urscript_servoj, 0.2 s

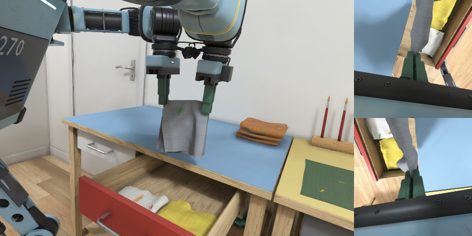R joints 112 19 -91 78 93 -85 -85, 558 -66 960, -1 8 -100, 59 81 6, 4. L joints 119 16 -98 101 92 -81 48, 453 14 962, 5 -2 -100, -58 -81 -2, 3. Torso joints 442. Base. Camera 375 -586 1058, 19 95 -23, 98 -18 9
servoj([1.9583, 0.3296, -1.5895, 1.3642, 1.6172, -1.4830, -1.4807]) # right
rq_move(246) # right
servoj([2.0741, 0.2825, -1.7190, 1.7583, 1.5994, -1.4157, 0.8448]) # left
rq_move(249) # left
set_torso([0.442])
set_base([0.000, 0.000, 0.0000])

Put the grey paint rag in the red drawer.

servoj([1.9444, 0.4005, -1.6073, 1.3955, 1.6038, -1.4285, -1.4794]) # right
rq_move(249) # right
servoj([2.0490, 0.2083, -1.7291, 1.6655, 1.5822, -1.4067, 0.7845]) # left
rq_move(255) # left
set_base([0.000, 0.000, 0.0005])
